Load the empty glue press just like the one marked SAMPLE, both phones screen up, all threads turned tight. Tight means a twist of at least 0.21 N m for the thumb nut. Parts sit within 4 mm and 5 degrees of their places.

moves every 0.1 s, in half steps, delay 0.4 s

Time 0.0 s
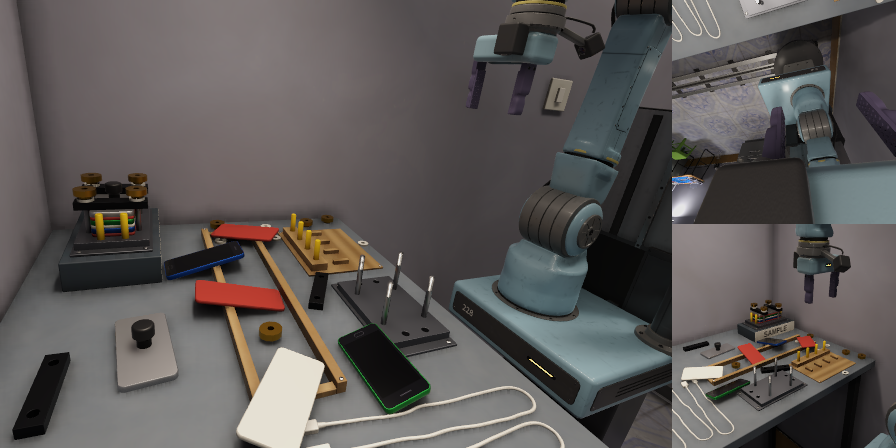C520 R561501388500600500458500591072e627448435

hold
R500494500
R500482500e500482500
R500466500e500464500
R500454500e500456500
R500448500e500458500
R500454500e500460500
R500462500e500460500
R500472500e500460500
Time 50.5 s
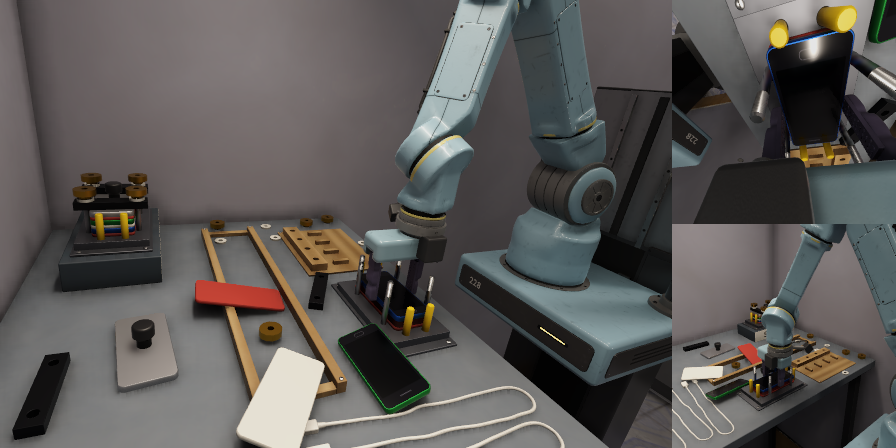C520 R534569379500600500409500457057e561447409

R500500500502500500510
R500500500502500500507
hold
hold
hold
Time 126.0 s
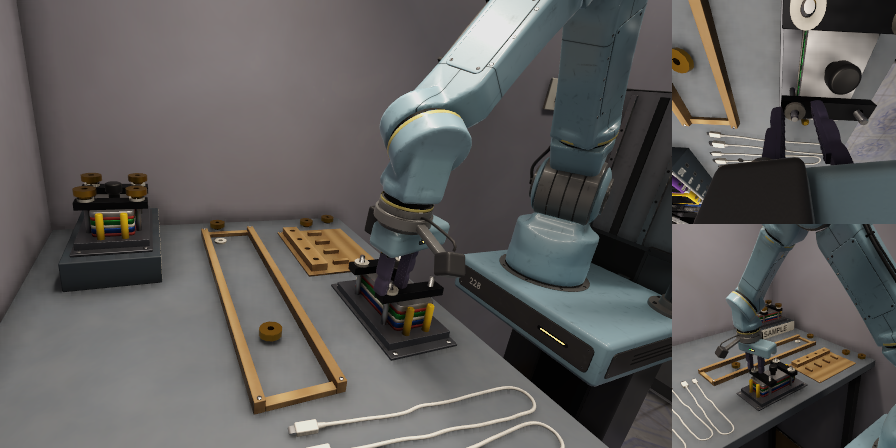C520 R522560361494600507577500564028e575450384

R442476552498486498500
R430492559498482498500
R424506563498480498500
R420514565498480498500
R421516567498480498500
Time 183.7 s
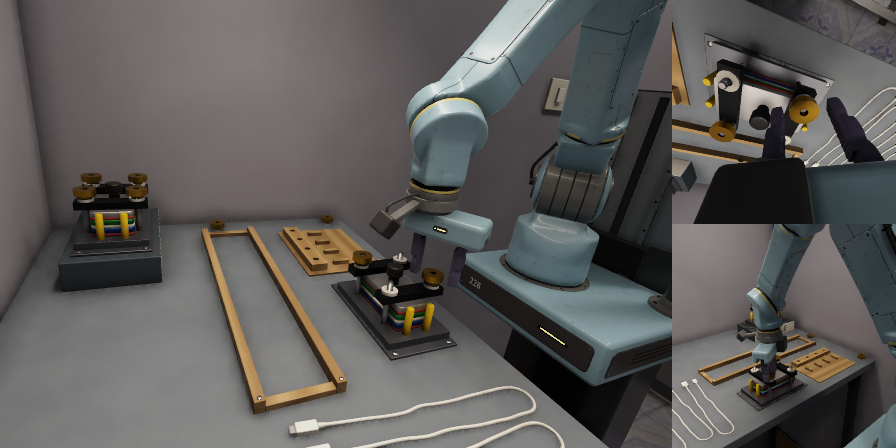C520 R536557372503600506588500453043e585445387

R508500482500392500500
R512500486500394500500
R516500488500392498500
R518500492500392498500
R518500494500392500500
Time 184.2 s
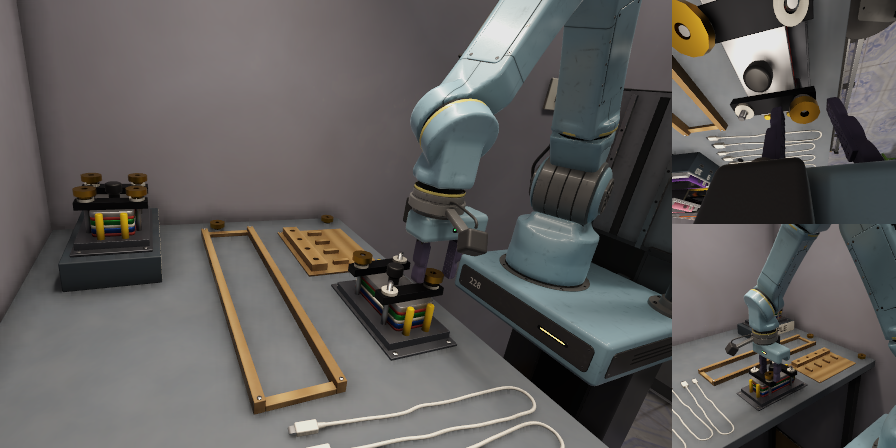C520 R536557367500600500585500553043e580443395

R518500498500392500500
R520500504500390500500
R518500508500392500500
R516500510500390500500
R514500514500392498500
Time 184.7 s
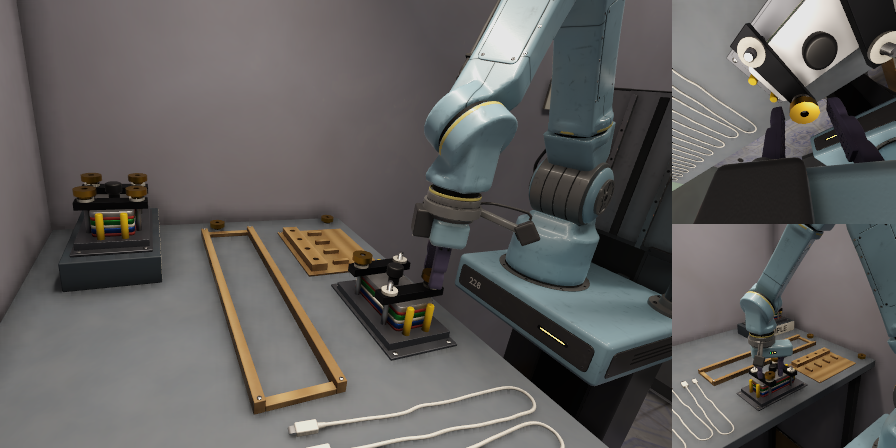C520 R540557365500600500497500600043e577442400

R512500516500392498500
R508500518500394500500e484500536
R504500520500392500500e482500538
R498500520498392500500
R496500518498390500500
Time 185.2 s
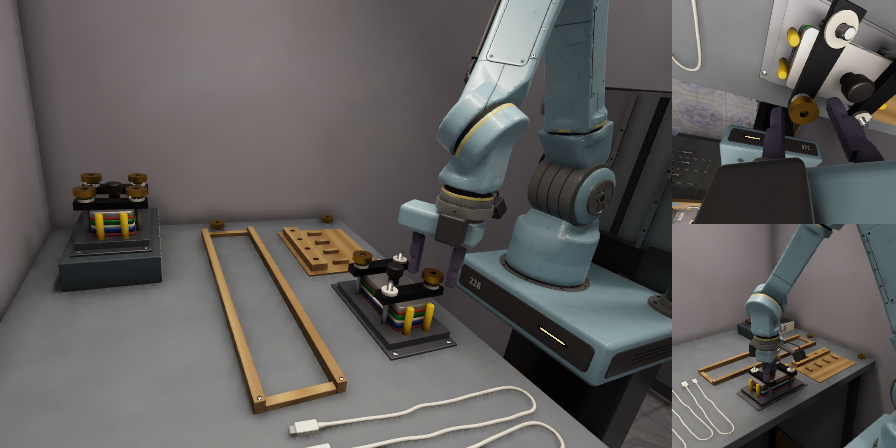C520 R544557368500600500412500548043e574441407

R492500518500392500500
R488500516500392500500
R484500512500390498500
R482500508500392498500
R482500506500390500500
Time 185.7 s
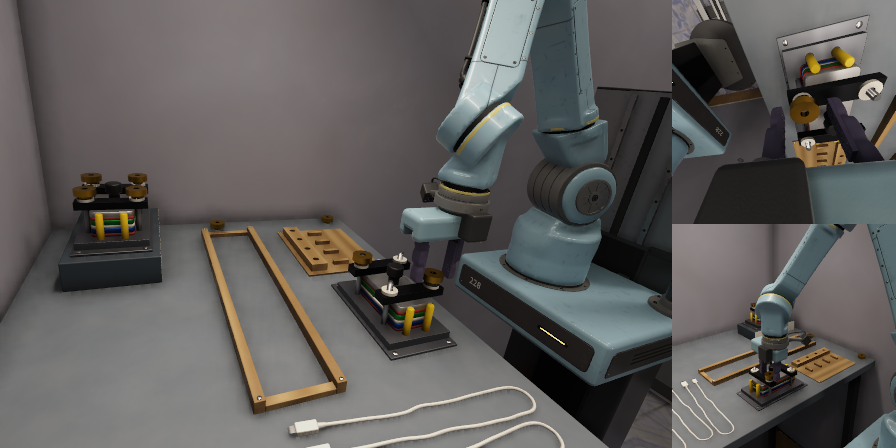C520 R544557373500600500414500448043e569442416

R482500502498392500500
R480500498498392500500
R480502494500394500500
R486502490500406500500
R498500488500438500500
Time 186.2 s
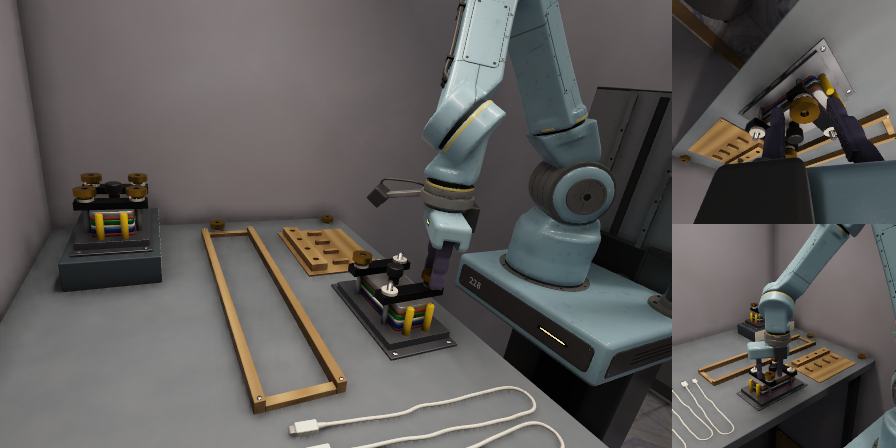C520 R540557375500600500502500400043e562445425

R504500488500468500475
R506500492500488500500
hold
hold
hold
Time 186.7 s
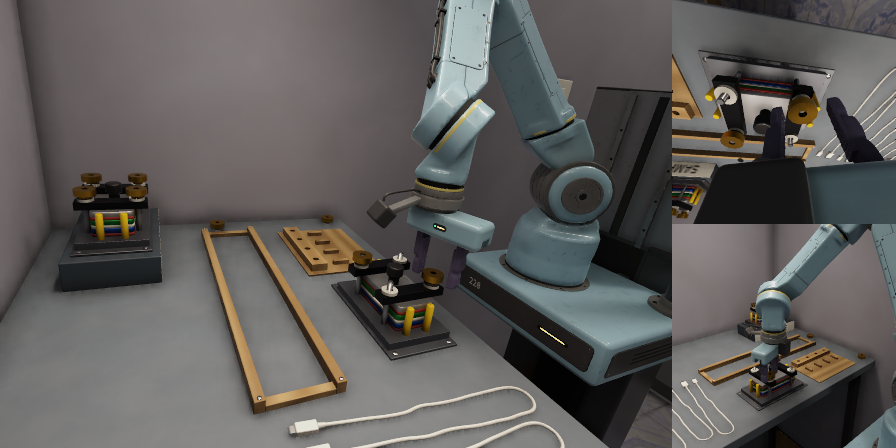C520 R537557373499600500573500431043e554451431

hold
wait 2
R504500502500544500500
R510500506500590500500
R512500506500606500500
R514500504502610500500
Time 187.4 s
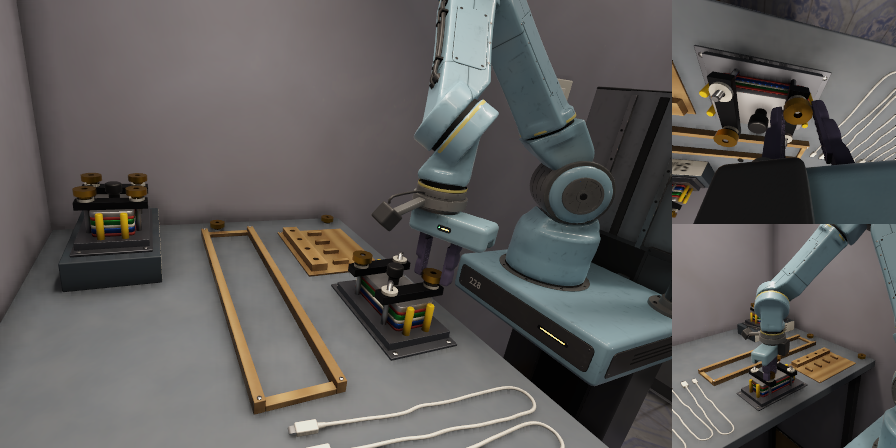C520 R537557373499600500575500434028e553451431

R514500500502610500500
R512498498500612500500
R512498496500610500500
R510498494500610500500
R508498492500610500500
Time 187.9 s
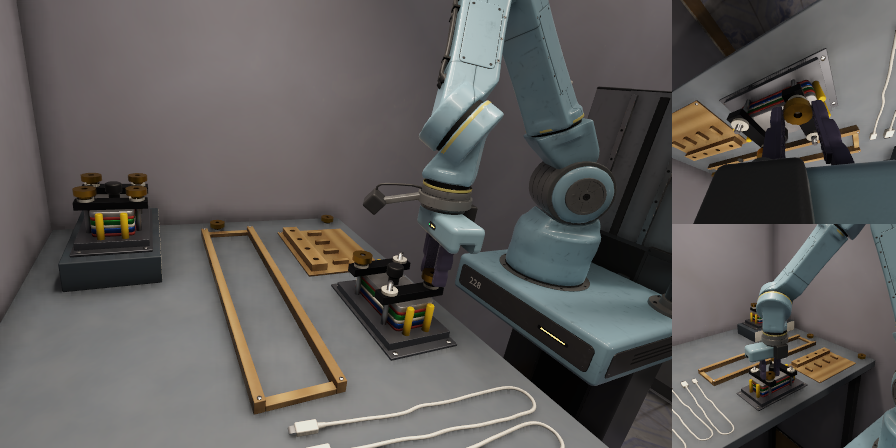C520 R540557374500600500510500400028e560446426

R506498490502610500500
R504498490502612500500
R502498488502614500500
R500498488502616500500
R496498488500618500500
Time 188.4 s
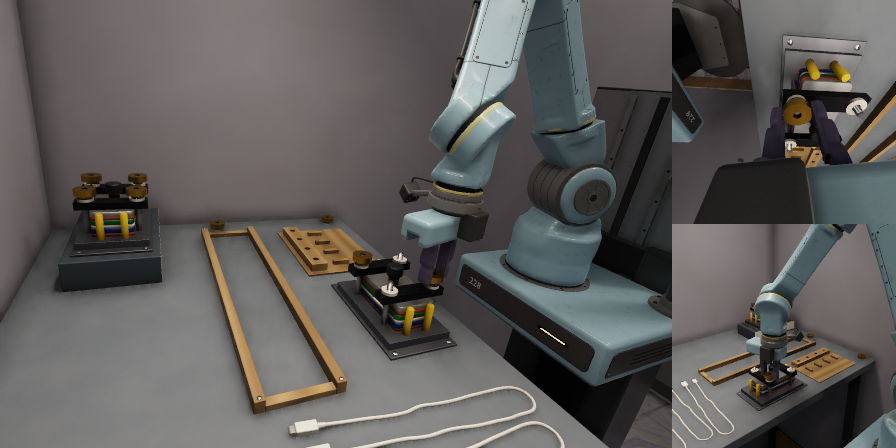C520 R543557372500600500418500442027e568443417

R494498490502618500500
R492500492502616500500
R490500494500616500500
R488500496500614500500
R488500498502616500500e508502480
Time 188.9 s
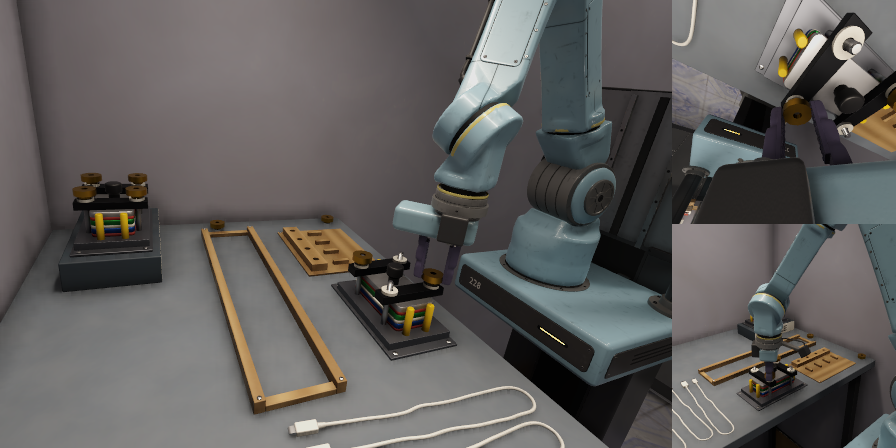C520 R543557368500600500411500546027e573442408

R486500500502618500500
R488500504500616500500
R488500506500614500500
R490500508500614500500
R492500510500616500500
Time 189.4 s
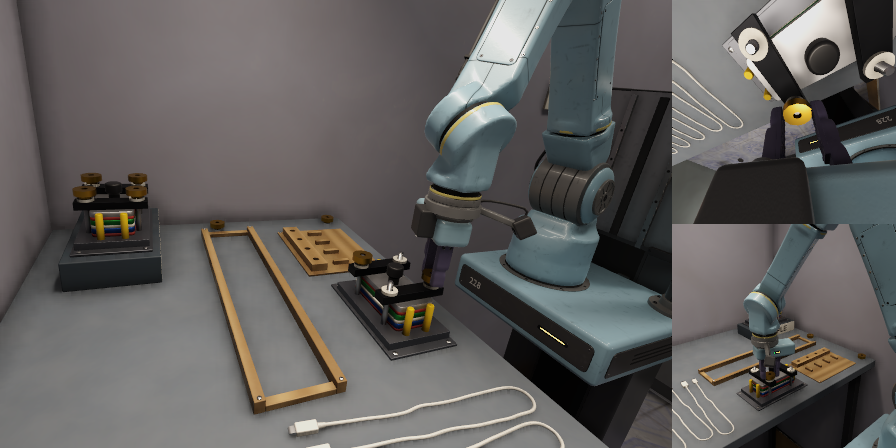C520 R540557367500600500501500600027e576442401

R494500512500616500500
R498500512500614500500
R500500512500616500500
R502500512500616500500
R506500512500616500500
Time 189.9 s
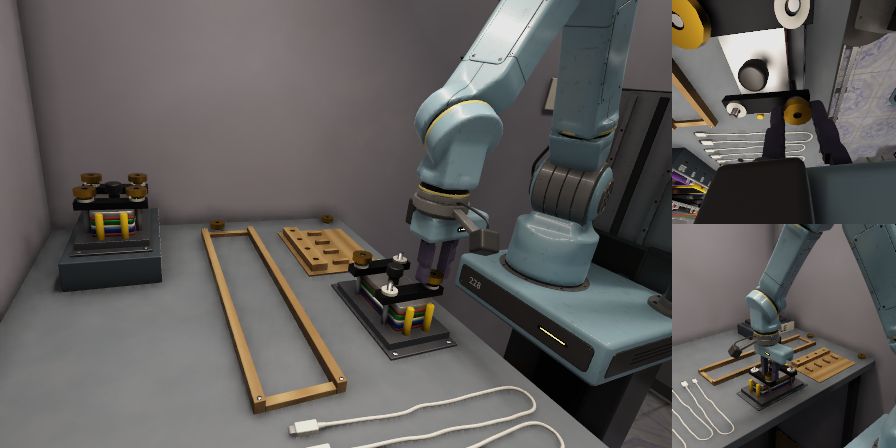C520 R537557369500600500590500543027e580443395

R508500510500614500500
R508500508502594500500
R504500504502548500500
hold
hold
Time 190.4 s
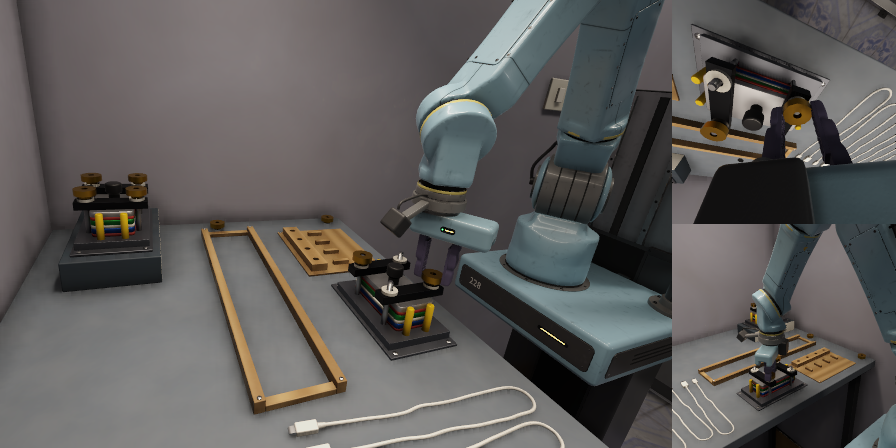C520 R538558372500600500579500439027e586443389

R498500500500498500516
hold
hold
hold
hold
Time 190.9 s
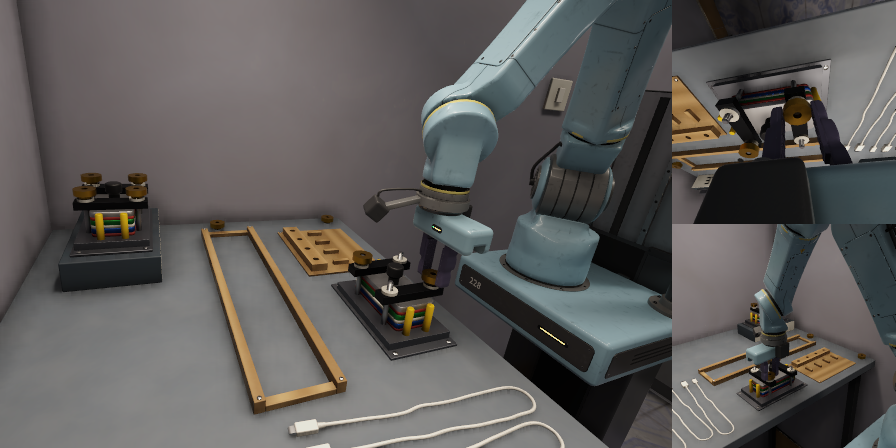C520 R539558373500600500546500411027e589444386

R496500504500484500500e492496512
R492498508500464500500
R486498502500434500500
R486500490500404500500
R488502484500390500500
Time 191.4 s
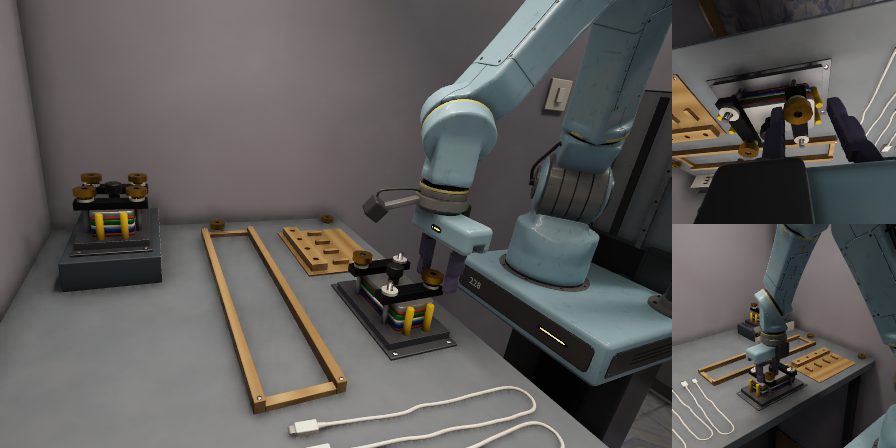C520 R538558373500600500546500411043e589444386

R492500482500388500500
R496500480500386500500
R502500480500388500500
R506500480500388498500
R510500482500388498500
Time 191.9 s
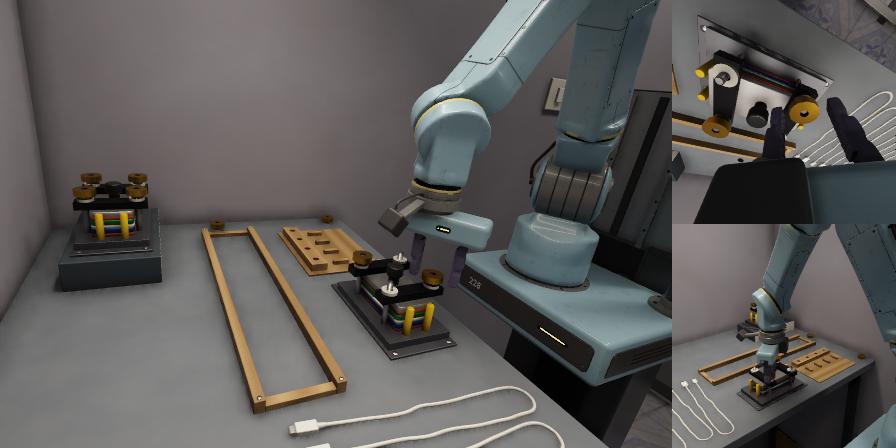C520 R535558372500600500593500462043e583443391

R512500486500388500500
R516500488500386500500
R518500492500386500500
R520500496500388500500
R520500500500386500500
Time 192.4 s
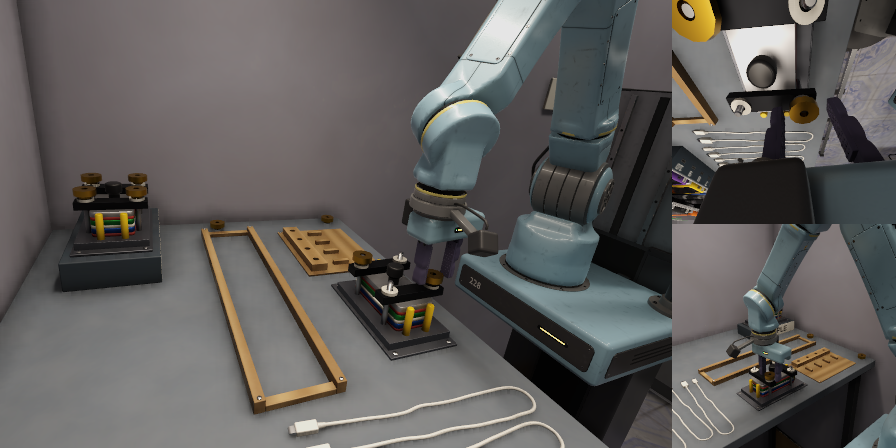C520 R536558367500600500577500564043e578443396

R520500504500388498500
R518500508500388498500
R516500512500390500500
R512500516500388500500
R510500518500388500500e484498536
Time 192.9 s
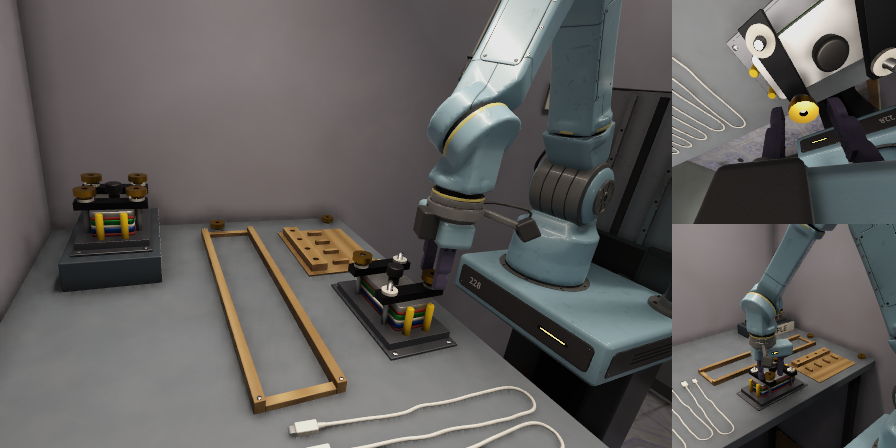C520 R541557365500600500479500598043e576442402

R506500520498390500500
R502500520498388500500
R498500518500390500500
R492500518500392500500
R488500516500394500500
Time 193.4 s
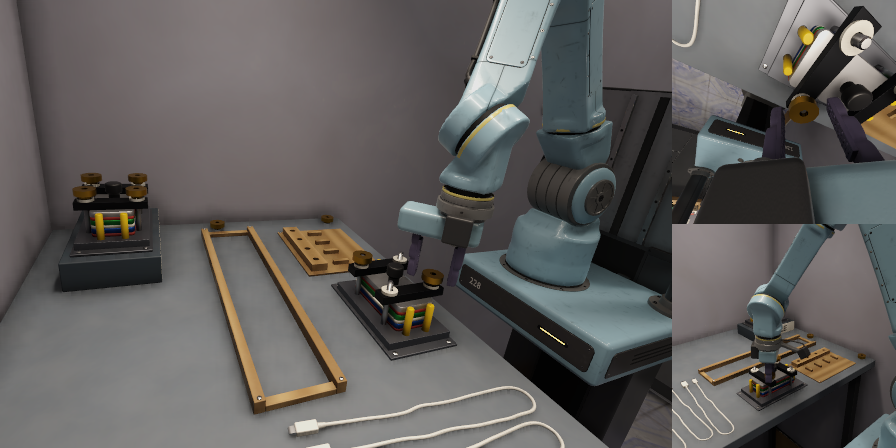C520 R545557369500600500404500528043e572441410

R486500514500394500500
R484500510500394500500
R482500506500394498500
R482500504500392498500
R482502500500394500500
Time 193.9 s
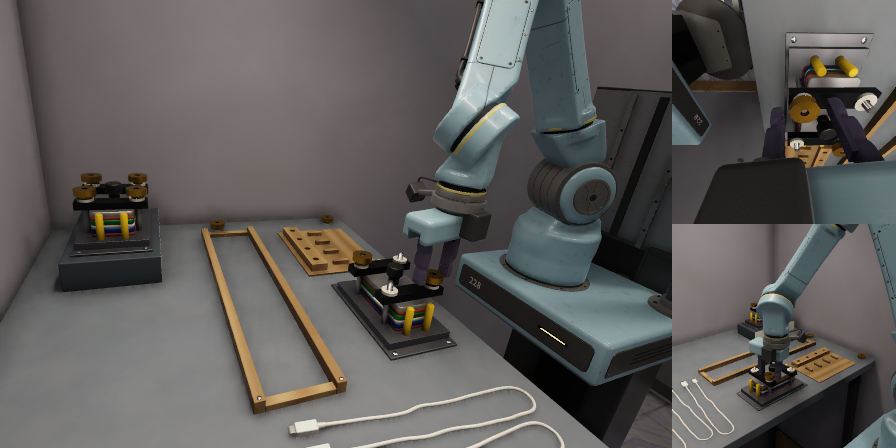C520 R543557374500600500436500424043e566443421

R486502494500412500500
R494500488500448500500
R500500490500476500475
R502500494
R500500498500498500500
